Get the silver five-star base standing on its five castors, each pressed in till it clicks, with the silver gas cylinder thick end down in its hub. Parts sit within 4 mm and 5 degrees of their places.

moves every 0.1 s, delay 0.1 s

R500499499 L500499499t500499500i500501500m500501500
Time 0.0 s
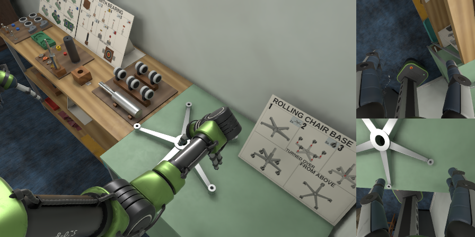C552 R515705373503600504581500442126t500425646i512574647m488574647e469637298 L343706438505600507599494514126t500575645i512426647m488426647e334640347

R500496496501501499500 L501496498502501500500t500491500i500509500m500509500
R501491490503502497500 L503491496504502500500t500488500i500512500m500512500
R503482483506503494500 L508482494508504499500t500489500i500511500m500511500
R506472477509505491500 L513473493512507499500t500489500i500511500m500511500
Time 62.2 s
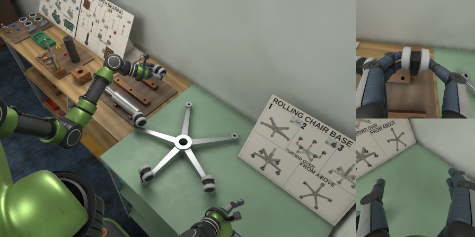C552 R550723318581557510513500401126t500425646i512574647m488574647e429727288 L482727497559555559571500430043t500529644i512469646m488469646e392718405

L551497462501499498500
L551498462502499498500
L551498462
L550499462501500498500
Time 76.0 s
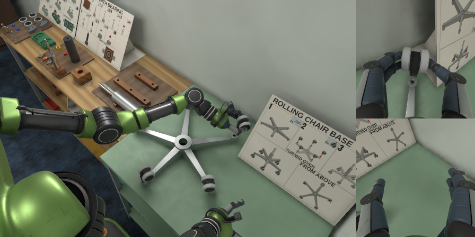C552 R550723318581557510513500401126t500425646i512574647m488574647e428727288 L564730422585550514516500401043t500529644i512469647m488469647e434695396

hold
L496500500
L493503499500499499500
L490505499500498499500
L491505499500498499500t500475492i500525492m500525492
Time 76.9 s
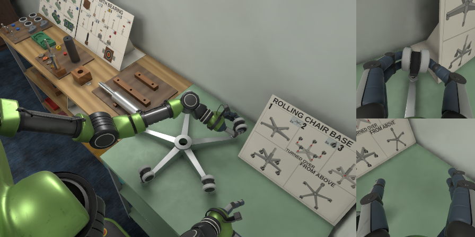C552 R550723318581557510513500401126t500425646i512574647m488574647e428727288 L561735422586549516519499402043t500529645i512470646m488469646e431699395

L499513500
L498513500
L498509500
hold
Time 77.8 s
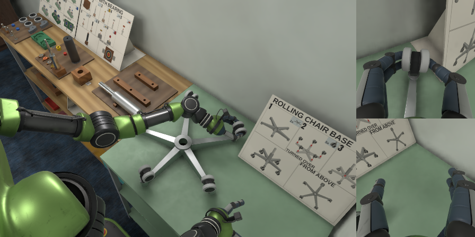C552 R550723318581557510513500401126t500425646i512574647m488574647e428727288 L561740422586549516519499402043t500530645i512470646m488470646e432698395

L498514500
L497514500
Lt500472490i500522494m500522494
L497508500500500502500
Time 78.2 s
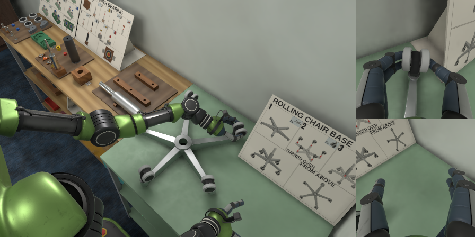C552 R549723318581557511513500401126t500425646i512574647m488574647e429727288 L561741422587547516519499402043t500530645i512470646m488470646e433697396

L497502500
L497497500
L497494500
L497494500
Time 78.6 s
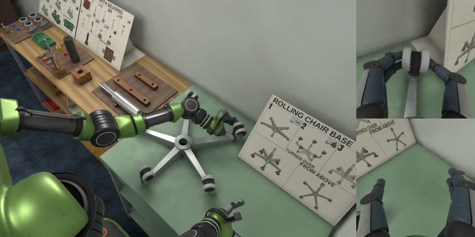C552 R550724318581557510513500401126t500425646i512574647m488574647e429728288 L561741422586549516519500402043t500530645i512470646m488470646e432698395

L497494500
hold
hold
hold
L498486499
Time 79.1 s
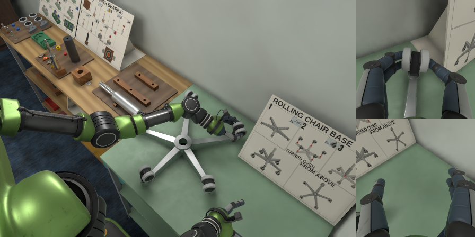C552 R550723318581557510513500401126t500425646i512574647m488574647e428727288 L561741422585549517519500402043t500529645i512470646m488470646e432698395

L499476499
L500460499
L502447499
L504436499501500498500
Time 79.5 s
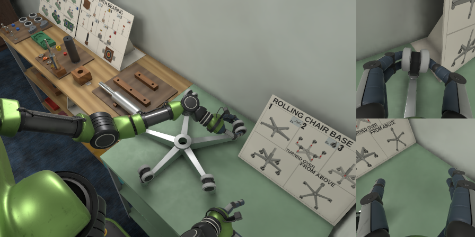C552 R550723318581557510513500401126t500425646i512574647m488574647e428727288 L560734422585550516519500402043t500529645i512470646m488469646e430700394

L505430499501500497500
L505429498
L503426496501501497500
L503425495501500497500
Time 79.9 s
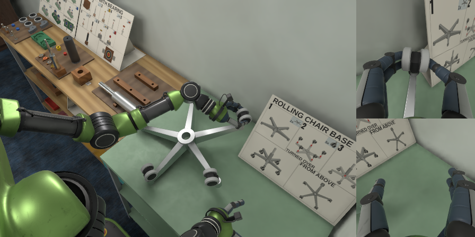C552 R550723318581557510513500401126t500425646i512574647m488574647e428727288 L562712421586548517519500402043t500529645i512470646m488469647e432698395

L503425495501500496500
L504427495
L504428494500500496500
L504428493500500496500
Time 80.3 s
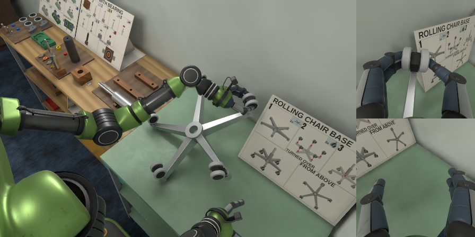C552 R550723318581557510513500401126t500425646i512574647m488574647e428727288 L564689419588545517519500402043t500529645i512470646m488469647e437693396

L503429492501500495500
L498430491501500495500
L491433490501500494500
L475442489501500495500
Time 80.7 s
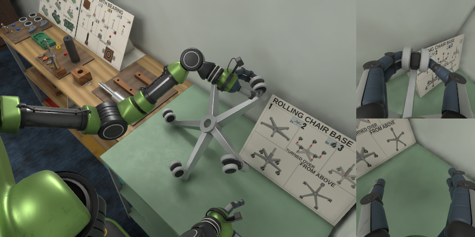C552 R550723318581557510513500401126t500425646i512574647m488574647e428727288 L565666417590539517519499402043t500529645i512470646m488469647e441686396

L459454488501500495500
L445468488501500496500t500473490m500524492
L439478488
L436485488500500498500
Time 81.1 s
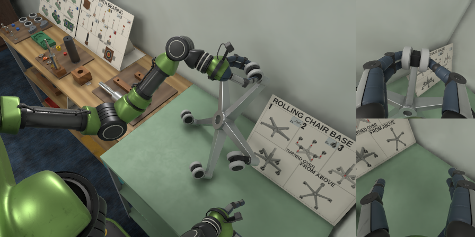C552 R550723318581557510513500401126t500425646i512574647m488574647e428727288 L551652413593534517519499402043t500529645i512470646m488469647e436693396

L436489487500500498500
L435494487
L436498486501500500500
L438502487
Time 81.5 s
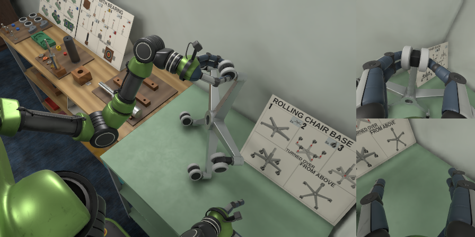C552 R550723318581557510513500401126t500425646i512574647m488574647e428727288 L529648410594530518519499402043t500529644i512469646m488469647e427703395

L443504487500500501500
L455505490
L468505492
L483504494
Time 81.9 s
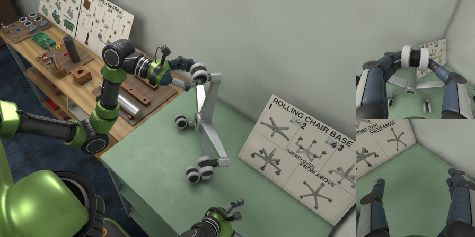C552 R550723318581557510513500401126t500425646i512574647m488574647e428727288 L510648407594529519520499402043t500529644i512469646m488469647e419709394

hold
L498502497
hold
hold
L501502497
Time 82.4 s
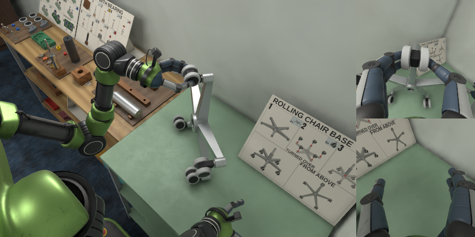C552 R550723318581557510513500401126t500425646i512574647m488574647e428727288 L506649406594529519520499402043t500529644i512469646m488469647e418710394

L503502497 B499501500
L505502498 B498503500
L506502498 B496504500
L508502498500502501500 B494505500
L510501498 B493506500
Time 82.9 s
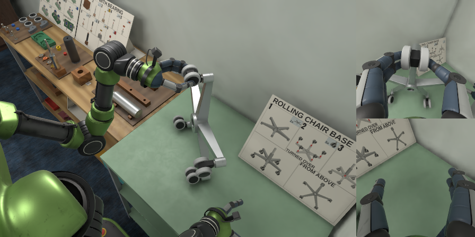C552 R548723318581557510513500401126t500425646i512574647m488574647e426727288 L506649406594529519520499402043t500529644i512469646m488469647e416710394

L512501497 B493507500
L514501498 B492508500
L516502498 B491509500
L517501498 B490510500
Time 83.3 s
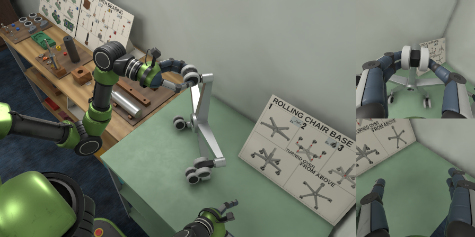C552 R544723318581557510513500401126t500425646i512574647m488574647e421727288 L506649406594529519520499402043t500529644i512469646m488469647e413708394

L517501498 B489510500
L519501498t500475491m500525491 B488510500
L519501498 B488511500
L520501498 B488512500
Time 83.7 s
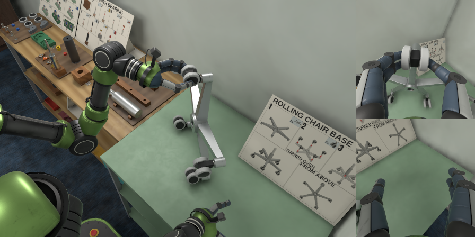C552 R537723318581557510513500401126t500425646i512574647m488574647e415727287 L506649406594529519520499402043t500529644i512469646m488469647e410706393

L520502499 B488512500
L520502499 B488511500
L519501498 B489511500
L519501497 B489510500
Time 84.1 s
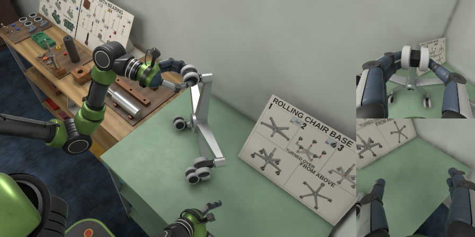C552 R530723317581557510513500401126t500425646i512574647m488574647e408727287 L506649406594529519520499402043t500529644i512469646m488469647e406704393

L519501498 B489510500
L517501498 B490509500
L515501498 B491509500
L514502498 B492508500
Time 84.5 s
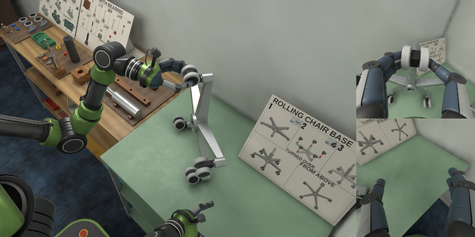C552 R524723317581557510513500401126t500425646i512574647m488574647e402727287 L506649406594529519520499402043t500529644i512469646m488469647e402702392

L513501498 B493507500
L510501497 B494505500
L509501497 B495504500
L506501497 B497503500
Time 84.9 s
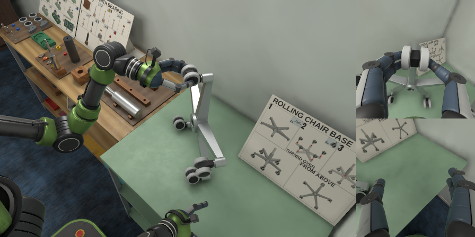C552 R520723317581557510513500401126t500425646i512574647m488574647e398727287 L506649406594529519520499402043t500529644i512469646m488469647e401700392

L504502497 B498502500
L502502497
hold
hold
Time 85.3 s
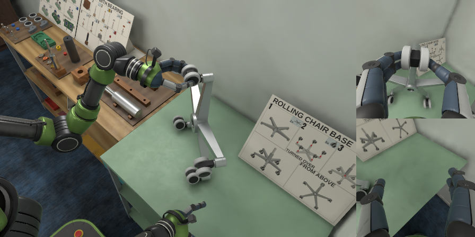C552 R519723317581557510513500401126t500425646i512574647m488574647e397727287 L507649406594529519520499402043t500529644i512469646m488469647e400700392

L498497498500500500500
L496497498i500522495m500526490
L489499497501500499500
L479502495501501497500
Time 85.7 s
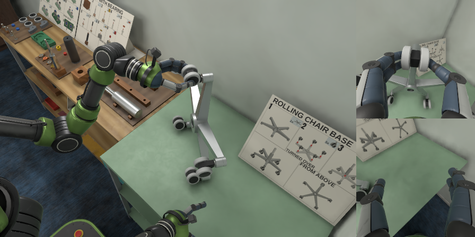C552 R519723317581557510513500401126t500425646i512574647m488574647e397727287 L506649406594528520521498402043t500529644i512469646m488469647e399700391

L464506492502501493500
L451508489502501489500
L441512488503501485500
L437515488504502482500
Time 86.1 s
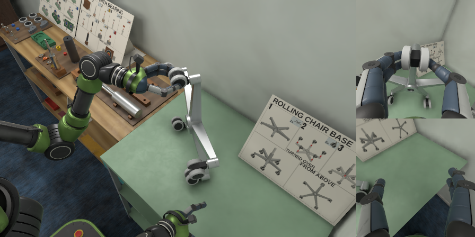C552 R519723317581557511513500401126t500425646i512574647m488574647e397727287 L491651404597515520521498402043t500529644i512469646m488469647e386712388

L437518488504501480500
L439521489504501480500
L440524489504501480500
L440527489504501480500
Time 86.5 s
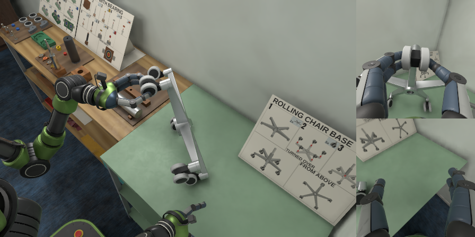C552 R519723317581557511513500401126t500425646i512574647m488574647e398727287 L469656400597488520520497402043t500530644i512470646m488470646e359726378

L441531490504500481500
L442533490503500483500
L444536491503500486500
L446538491502500488500t500473491i500520496m500524491
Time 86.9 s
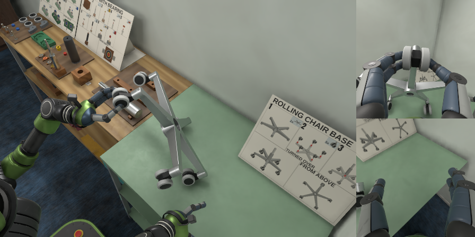C552 R519723317581557511513500401126t500425646i512574647m488574647e398727287 L448666396592466519519497402043t500530645i512471646m488471646e331729362

L448540492502500491500
L451543492501500494500
L456548492500500499500
L465553491499500503500
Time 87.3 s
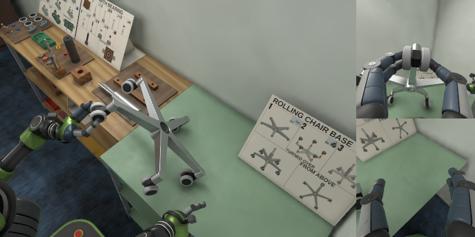C552 R518723317581557511513500401126t500425646i512574647m488574647e398727287 L429679393588457518518497402043t500530645i512471646m488471646e314724345

L484558492498500511500
L502560494497500517500
L515555497496500522500
L520550498495500524500
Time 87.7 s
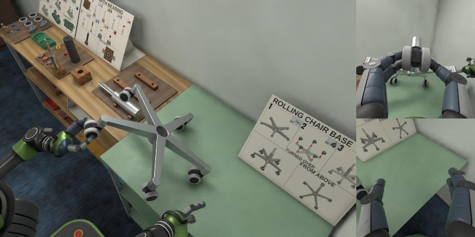C552 R518723317581557511513500401126t500425646i512574647m488574647e398727287 L426699390594471519519497402043t500530644i512471646m488470646e308721338

L521546498495500524500
L521545498495500524500
L522545499495500524500
L522546499495500524500
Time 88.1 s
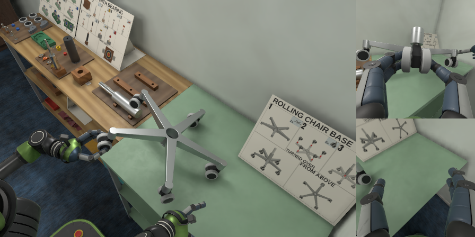C552 R518723317581557511513500401126t500425646i512574647m488574647e398727287 L434716390598498519519498402043t500530645i512471646m488470646e308722343

L523548500495500524500
L523549500495500524500
L523549501495500524500
L522548502496500523500
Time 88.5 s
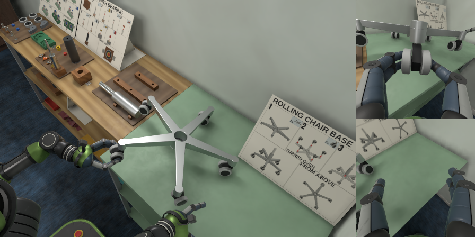C552 R519723317581557510513500401126t500425646i512574647m488574647e398727287 L442734390594527519520499402043t500530645i512470646m488470646e313725350

L520544503496500520500
L518539502497500516500
L514530502497500512500
L510522501498501509500
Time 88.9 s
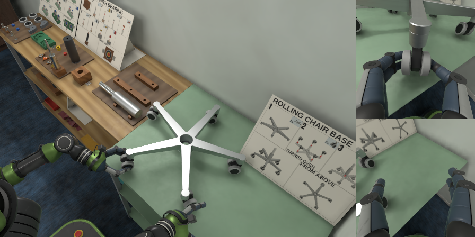C552 R519723317581557510513500401126t500425646i512574647m488574647e398727287 L448750391587546518521500402043t500530645i512470646m488470646e320727356

L505511501
L502504500
hold
hold
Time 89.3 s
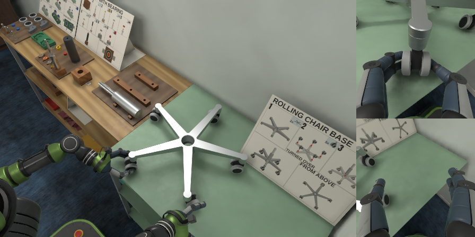C552 R519723317581557511513500401126t500425646i512574647m488574647e398727287 L450752391585549518520500402043t500530645i512470646m488470646e322728358

hold
L500502499t500480495i500514498m500517495
L500501499t500494499i500504500m500505499
Lt500501500i500499500m500499500
L500500499t500502500i500498500m500498500
Lt500503500i500497500m500497500
L499498499t500504500i500496500m500496500
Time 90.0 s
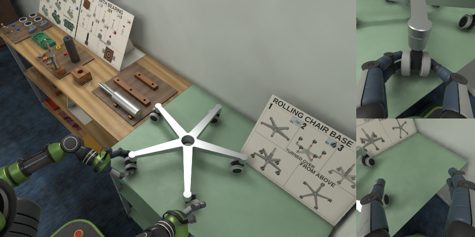C552 R519723317581557510513500401126t500425646i512574647m488574647e398727287 L450752391585550517520500402048t500533645i512467646m488468646e323728358

L493494498t500508500i500493500m500493500
L486488498
L475482500497497500500i500496500
L469477505495494501500
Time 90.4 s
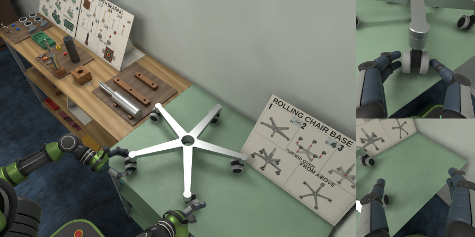C552 R519723317581557510513500401126t500425646i512574647m488574647e398727287 L446749391585550517521499402061t500540645i512461646m488461646e320727356

L471479516490490501500t500500501
L479485525487487501500
L486491532485485501500
L489494534485485502500
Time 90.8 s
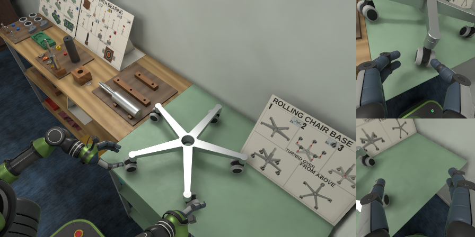C552 R519723317581557511513500401126t500425646i512574647m488574647e398727287 L437743398581554521534485407062t500540646i512461646m488461646e318726351

L489495534485485502500
L489495534485484502500
L488495534485484502500
L489494534485484502500
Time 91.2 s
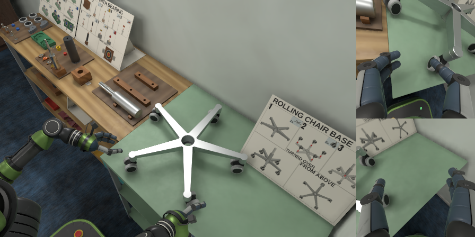C552 R519723317581557511513500401126t500425646i512574647m488574647e398727287 L434742411575561525552470420062t500540646i512461646m488461646e322727351

L489494534484484502500
L489494534484484502500
L489494534485484502500
L489494534485484502500
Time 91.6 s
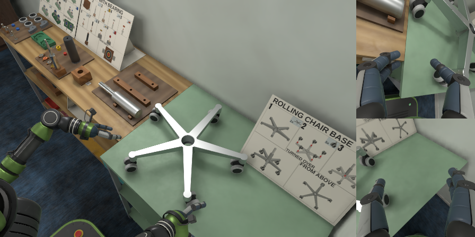C552 R519723317581557511513500401126t500425646i512574647m488574647e398727287 L430740423568568526566458438062t500540646i512461646m488461646e328728354

L489494534485484502500
L489494535485484502500
L489494535485485502500
L489494535485485502500
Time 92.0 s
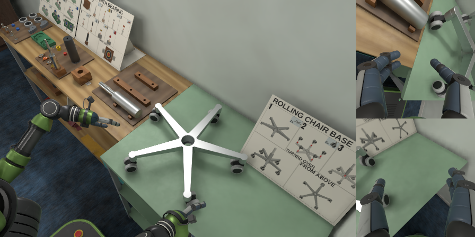C552 R519723317581557511513500401126t500425646i512574647m488574647e398727287 L426738436561575525577450461062t500540646i512461646m488461646e333729360

L488494534485484502500
L488494534485484502500
L489494534485484502500
L489494535485484502500
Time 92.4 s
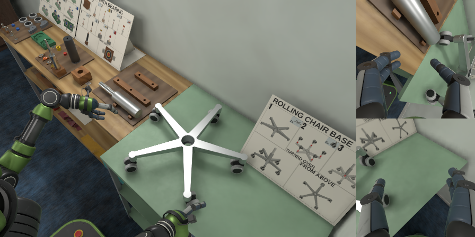C552 R519723317581557511513500401126t500425646i512574647m488574647e398727287 L422737448555581521584447487062t500540646i512461646m488461646e338729368

L489494535484484502500
L489494534485484502500
L488494534485484502500
L488494534485485502500
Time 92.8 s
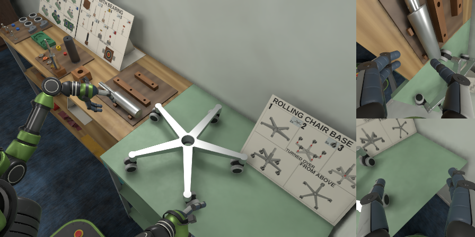C552 R519723317581557511513500401126t500425646i512574647m488574647e398727287 L419735461549586514585449513062t500540646i512461646m488461646e343728378

L488494535485485502500
L489495535485485502500
L489495535485484502500
L489494535485484502500
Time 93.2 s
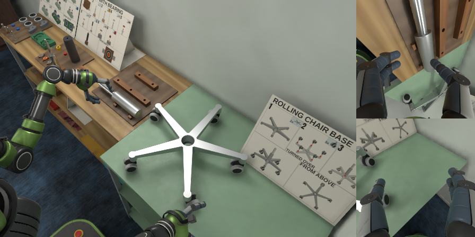C552 R519723317581557511513500401126t500425646i512574647m488574647e398727287 L415733473545589506581456538062t500540646i512461646m488461646e346726390

L488494535485484502500
L489494534485484502500
L491498532485485502500
L494502529487487502500
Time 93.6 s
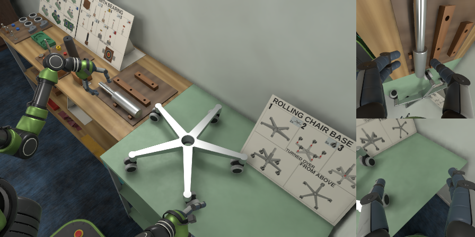C552 R519723317581557511513500401126t500425646i512574647m488574647e398727287 L411732486542591497573468561062t500540646i512461646m488461646e349721402

L499509519491491501500
L504514508
L504512501
hold
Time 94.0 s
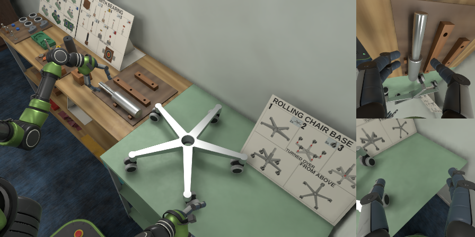C552 R519723317581557510513500401126t500425646i512574647m488574647e398727287 L412736491542590493568474569062t500540646i512461646m488461646e350719405

hold
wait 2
L500499499
L501499498
hold
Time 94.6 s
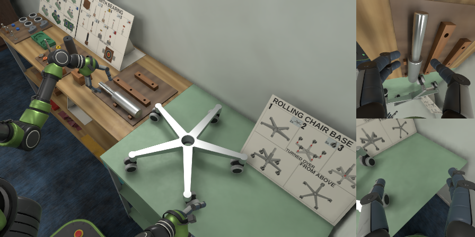C552 R519723317581557510513500401126t500425646i512574647m488574647e398727287 L412737491542591493568474569062t500540646i512461646m488461646e350719405

hold
hold
L503506499500500501500t500496500i500504501m500504501
L507513499501500501500t500495500i500505501m500505501
L511523499501501501500t500495500
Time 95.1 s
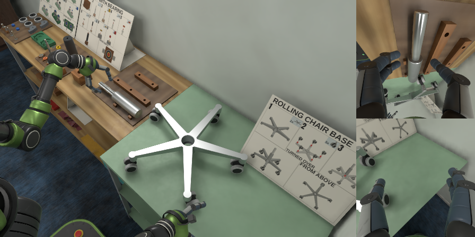C552 R519723317581557510513500401126t500425646i512574647m488574647e398727287 L413738490541591493568474569059t500538646i512462646m488462647e351719405

L513528499t500495500i500505500m500505500
L513527498t500495500i500505500m500505500
L510522498t500495500i500506500m500506500
L506513498t500494500i500505500m500505500
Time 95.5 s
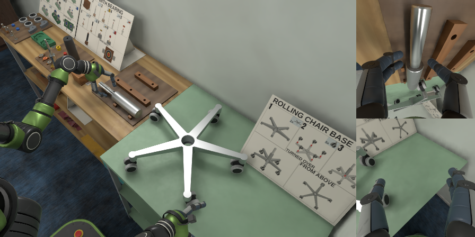C552 R519723317581557510513500401126t500425646i512574647m488574647e398727287 L418747490541591493569474568048t500532646i512468647m488468647e352720403

Lt500494500i500506500m500506500
Lt500494500i500506500m500506500
Lt500494500i500506500m500506500
Lt500494500i500506500m500506500
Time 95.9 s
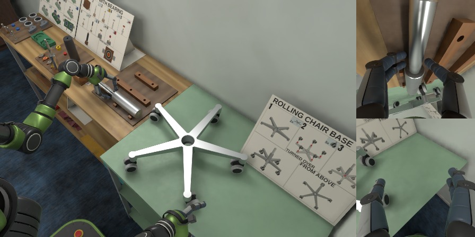C552 R519723317581557510513500401126t500425646i512574647m488574647e398727287 L419750490541591493569474568034t500526646i512475647m488475647e352720403

Lt500494500i500506500m500506500
Lt500494500i500506500m500506500
Lt500500499i500506500m500506500
Lt500494498i500504499m500505499
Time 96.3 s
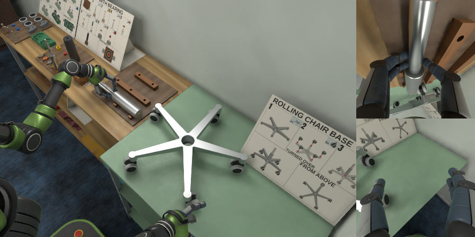C552 R519723317581557510513500401126t500425646i512574647m488574647e398727287 L419750490541591494569474568025t500522646i512481647m488480648e352720403

Lt500484493i500512495m500512495
Lt500473488i500518492m500519492
Lt500471486i500520491m500521491
Lm500521491
Lt500473487
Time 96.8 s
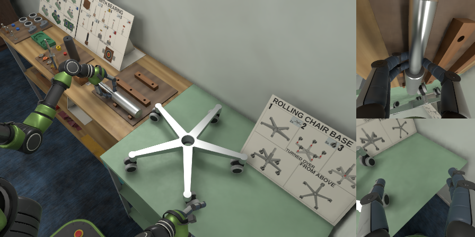C552 R519723317581557510513500401126t500425646i512574647m488574647e398727287 L419750490541591493569474568021t500519645i512482646m488481647e352720403

Lm500522491
Lt500474488
hold
L499497500
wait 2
L499492499502500502500
L501486498505500504500
